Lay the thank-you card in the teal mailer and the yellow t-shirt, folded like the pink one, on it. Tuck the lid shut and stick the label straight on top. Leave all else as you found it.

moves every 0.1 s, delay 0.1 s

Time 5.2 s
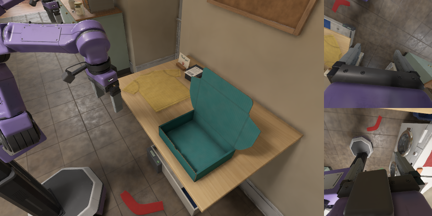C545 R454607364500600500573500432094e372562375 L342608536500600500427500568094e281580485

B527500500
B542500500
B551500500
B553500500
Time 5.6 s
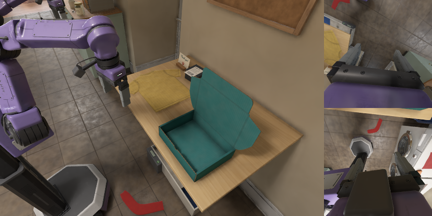C545 R462606372500600500573500432094e378562382 L349607544501600500427500568094e287580492

R501500501 B547500500
B534500500
B517500499
B507500495
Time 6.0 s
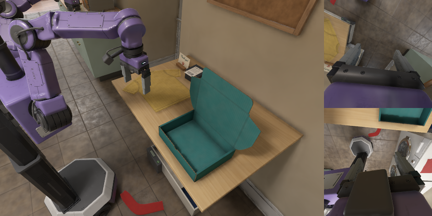C545 R476607387499600499573500432094e392562396 L363609559500600499427500568094e301580506

B510500485
B520499472
B530499458
R508503504 L509504505 B538498448
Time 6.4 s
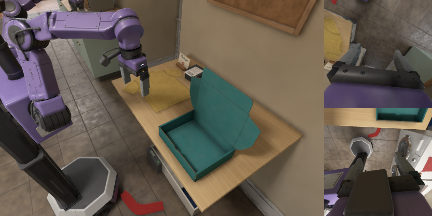C545 R476606381501600500569500428094e395562397 L374607559501600500431500572094e309580511

B546498439
B551497431
L501498498 B555496426
R500501498 B557496421
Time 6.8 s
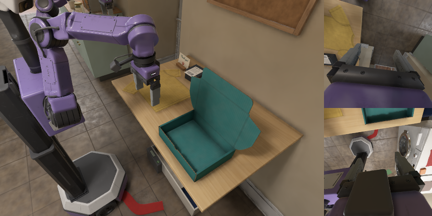C545 R487606370500600500554500416094e408562400 L419608564500600500445500584094e342580527

B559496422
B558496422
R500500499 L500500499 B556496424
B552496430
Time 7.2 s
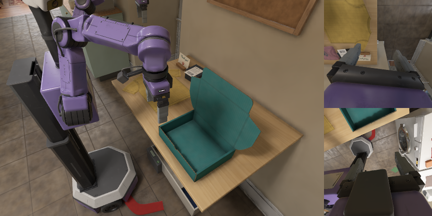C545 R495607353500600500534500406094e424562400 L474608557500600500466500594094e390580538

B546497438
B539497448
R498499500 B532498459
L496499501 B523499471
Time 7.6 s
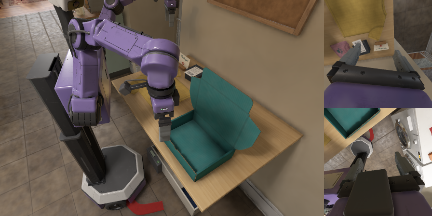C545 R498607337500600500516500401094e437562397 L514608542500600500483500599094e430580539

R498499501 B513499484
R498498502 L495499502
hold
hold
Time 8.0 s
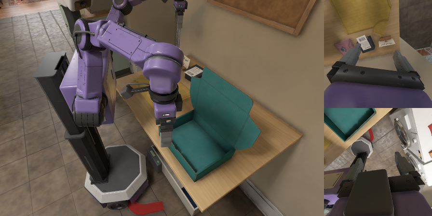C545 R499607334500600500513500401094e442562395 L522608539500600500487500599094e443580538

hold
hold
hold
hold
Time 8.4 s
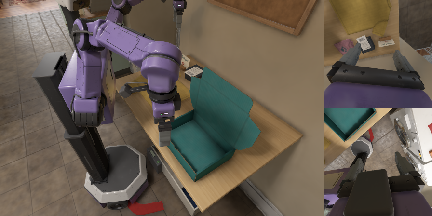C545 R499607334500600500513500401094e442562395 L522608539500600500487500599094e442580538

hold
hold
hold
hold
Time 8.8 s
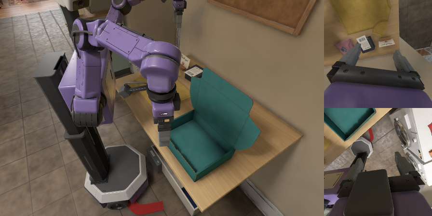C545 R499606334500600500512500401094e442562395 L522608539500600500487500599094e442580538

L507512501500501500481 B500500500
L512524502500502500461
L518535503500503500500
L520540503500504500481
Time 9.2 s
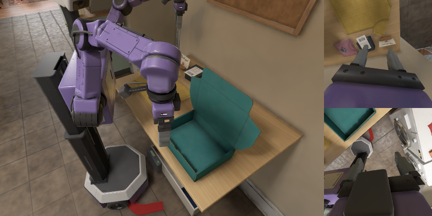C545 R498606334500600500512500401094e442562395 L524612539500600500489500599055e443581539

L521542503500504500500
L520539502500504500500
L515528501
hold
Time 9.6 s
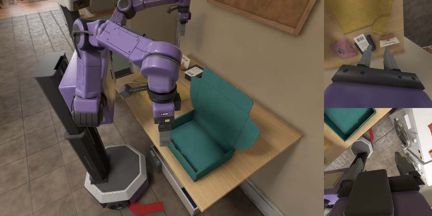C545 R499606334500600500512500401094e442562395 L530624540499600500493500600036e448586541

L503507500
hold
hold
hold
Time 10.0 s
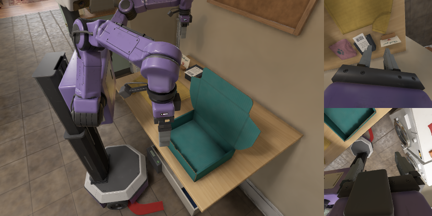C545 R499606334500600500512500401094e442562395 L532627540500600500493500600036e449588541

L502507506500507500500
L504514511500514500500
L506521516499519500500
L507524518499522500500
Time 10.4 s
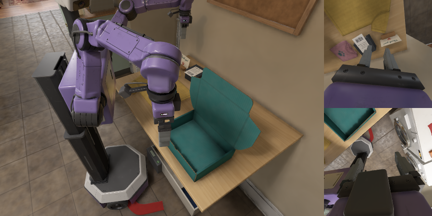C545 R499607334500600500512500401094e442562395 L532629541500600500501500600036e450588542

L507525518499522500500
L506524518499522500500
L506524518500522500500
L506524518500523501500
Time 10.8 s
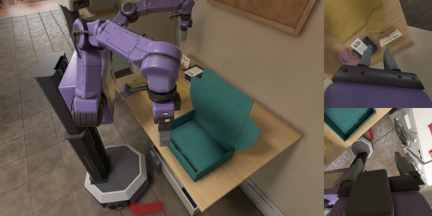C545 R499606334500600500512500401094e442562395 L535637547499600499525501597036e451592543

L507524518500523501500
L507525518499523501503
L507525518499522500500
L506525518499522500500
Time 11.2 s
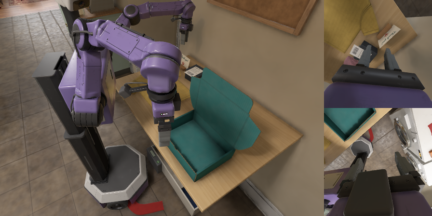C545 R499606334500600500512500401094e442562395 L537645553498600498548502588039e454596544

L506524518500522500500
L506524517500522500500
L506523515500523500500
L505524513499522500500
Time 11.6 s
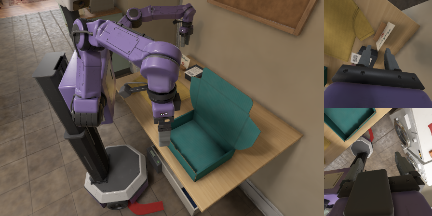C545 R499606334500600500512500401094e442562395 L539652558498600498567503574039e457600544

L504527512499520501500
L503532511499517501500
L502537509498515502500
L501539505498513502500
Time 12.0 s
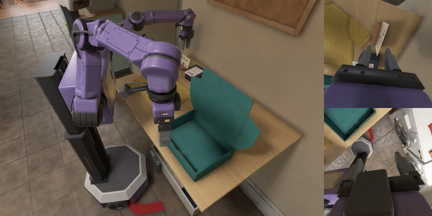C545 R499606334500600500512500401094e442562395 L540661562496600498581505558039e460605544

L500530502498509502500
hold
L500507500500502500500
hold
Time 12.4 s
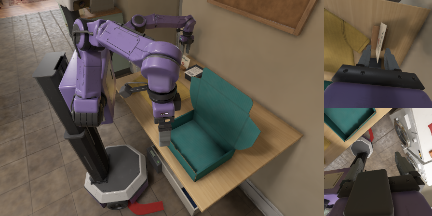C545 R499606334500600500512500401094e442562395 L540670563494600496586507550039e462610544

hold
hold
L499510500
L498521500
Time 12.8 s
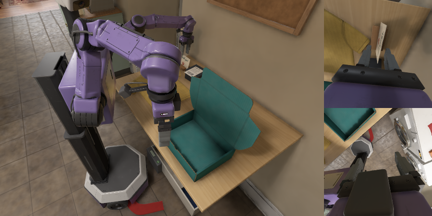C545 R499606334500600500512500401094e442562395 L540670563494600496587507550039e462610544

L498530499
L498532499
L499525499
hold
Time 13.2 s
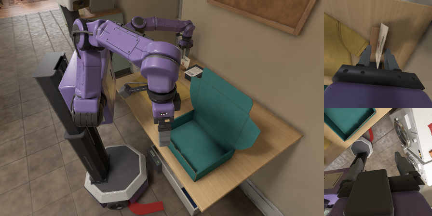C545 R499606334500600500512500401094e442562395 L539679563494600496586507550039e462613546

hold
L500501500500501500496
hold
L500500500500500500496
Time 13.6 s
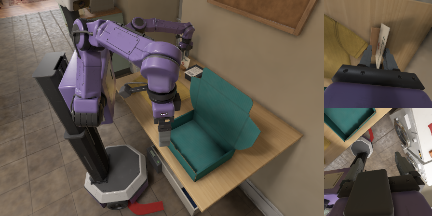C545 R499606334500600500512500401094e442562395 L539681562494600496587507549035e462614546

L500500500
L500500500500500500496
hold
L500499500500500500496
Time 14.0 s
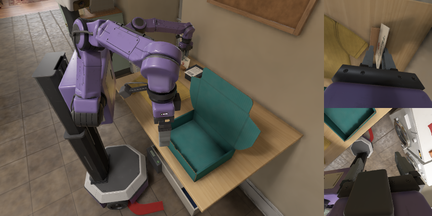C545 R499606334500600500512500401094e442562395 L539681563494600496587507549027e462614546

hold
L500500500500500500496
hold
L499500500500500500496
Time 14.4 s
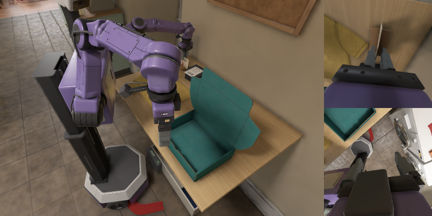C545 R499606334500600500512500401094e442562395 L539681563494600496587507549019e462614546

hold
L500500500500500500496
L500500500
L500500500500500500497
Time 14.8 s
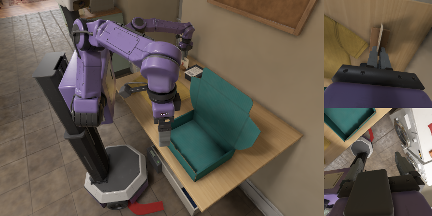C545 R499606334500600500512500401094e442562395 L539681563494600496587507549011e462614546

hold
L500500500500500500497
hold
hold
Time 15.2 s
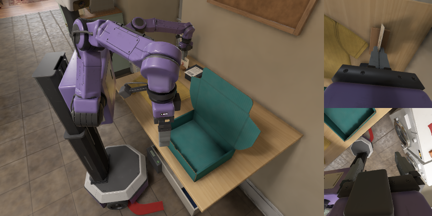C545 R499606334500600500512500401094e442562395 L539681563494600496587507549005e462614546

L500500500500500500506
hold
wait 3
L500489500
L501479500
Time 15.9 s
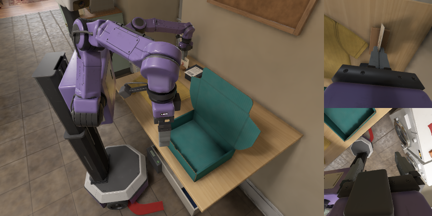C545 R499606334500600500512500401094e442562395 L539681563494600496587507549006e462614546

L502470500
L501467500500501500500
L500467499500503500500
L499467498500507499500
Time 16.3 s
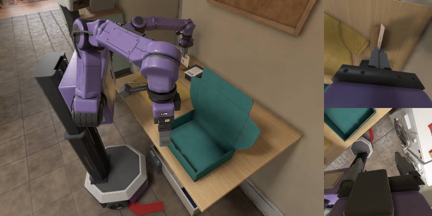C545 R499606334500600500512500401094e442562395 L540674563494600496587507549006e462612545

L498470495500513499500
L497472493500519498500
L495474490500523498500
L494476488500525498500
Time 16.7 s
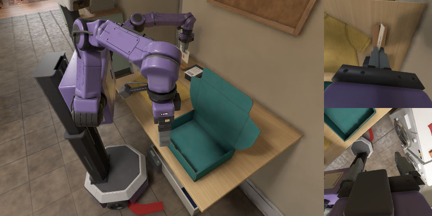C545 R499606334500600500512500401094e442562395 L539664562495600497592506539006e460607545

L492480485500526498500
L492484483500526498500
L492488482500526498500
L492491482500526499500
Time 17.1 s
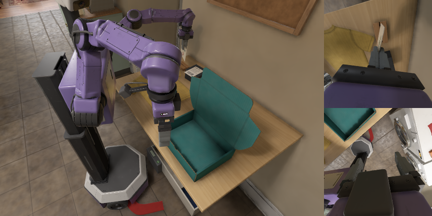C545 R499606334500600500512500401094e442562395 L537658557497600498599503513006e456603546

L491493481500526499500
L491494480499526500500
L490496479499526500500
L490496479499526500500
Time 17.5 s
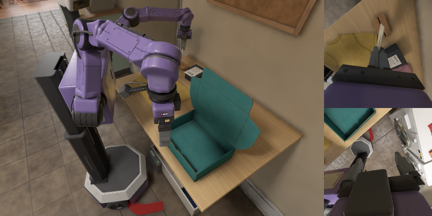C545 R499606334500600500512500401094e442562395 L535655552498600499599502485006e452600548

L490497478500526499500
L490497478500526499500
L490497478500526499500
L490497477500526499500
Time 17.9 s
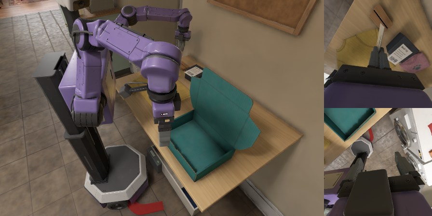C545 R499606334500600500512500401094e442562395 L532654545498600499591501458006e449599550

L490497477500526499500
L490497477500526500500
L490497478500526500500
L490497477500526500500
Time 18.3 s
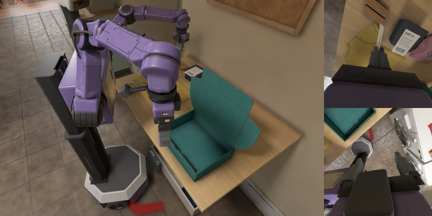C545 R499606334500600500512500401094e442562395 L529653538499600500576501435006e446597551

L491498477499526499500
L491498477499526499500
L491499476499525498500
L491499475499525498500
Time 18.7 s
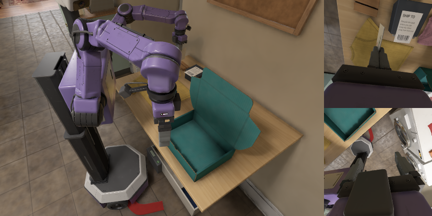C545 R499606334500600500512500401094e442562395 L526653531500600500555500416006e444596551

L491499474499525497500
L491499473498526496500
L491500472498526496500
L491500472498526496500
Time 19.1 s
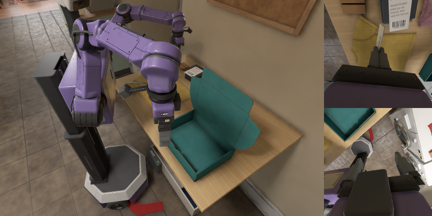C545 R499606334500600500512500401094e442562395 L523652523503600499530498405006e443596552

L491501472498525496500
L492500472498525496500
L492501472498525496500
L492501472498526496500
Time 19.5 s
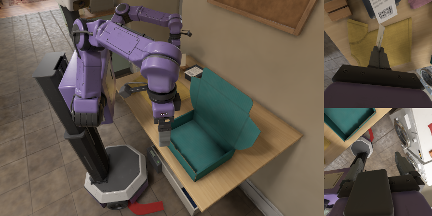C545 R499606334500600500512500401094e442562395 L520653515506600496503495400006e441597553

L491501472498526496500
L491500472498526495500
L491500472497525496500
L491500471497525496500
